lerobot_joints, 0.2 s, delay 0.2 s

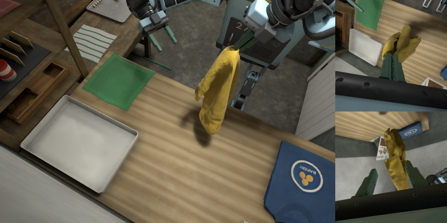R joints 24 53 22 124 110 -78 -33, 395 -296 350, 38 84 -39, -91 41 0, 63. L joints 130 5 -64 60 107 -104 74, 478 -36 553, 4 -37 -93, -12 92 -38, 3. Torso joints 480. Base. Camera 961 -24 991, -43 -18 -89, -47 88 4
{"right_j1.pos": 23.6, "right_j2.pos": 52.8, "right_j3.pos": 21.9, "right_j4.pos": 123.5, "right_j5.pos": 110.5, "right_j6.pos": -77.9, "right_j7.pos": -32.9, "right_grip.pos": 57, "left_j1.pos": 130.0, "left_j2.pos": 4.8, "left_j3.pos": -64.2, "left_j4.pos": 60.3, "left_j5.pos": 107.3, "left_j6.pos": -104.0, "left_j7.pos": 74.2, "left_grip.pos": 2, "t1.pos": 479.5, "forward.pos": 0.0, "left.pos": 0.0, "turn_left.pos": 0.0}

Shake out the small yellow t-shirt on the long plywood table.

{"right_j1.pos": 35.5, "right_j2.pos": 54.1, "right_j3.pos": 7.3, "right_j4.pos": 129.0, "right_j5.pos": 99.7, "right_j6.pos": -66.9, "right_j7.pos": -18.1, "right_grip.pos": 51, "left_j1.pos": 130.4, "left_j2.pos": 8.5, "left_j3.pos": -68.6, "left_j4.pos": 66.2, "left_j5.pos": 105.5, "left_j6.pos": -98.9, "left_j7.pos": 88.5, "left_grip.pos": 0, "t1.pos": 478.7, "forward.pos": 0.0, "left.pos": 0.0, "turn_left.pos": 0.0}
